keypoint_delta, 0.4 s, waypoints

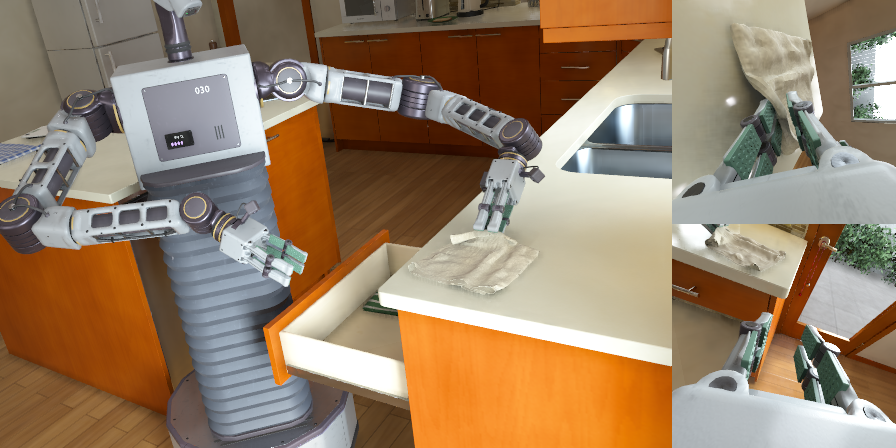R -181 598 1214, 79 44 -43, -48 0 -88, 41. L 231 593 1262, -47 53 -71, -29 -85 -44, 19. Camera 1546, -6 39 92, 99 14 0

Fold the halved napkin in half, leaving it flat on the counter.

R500500500 L519487533500499501500499501
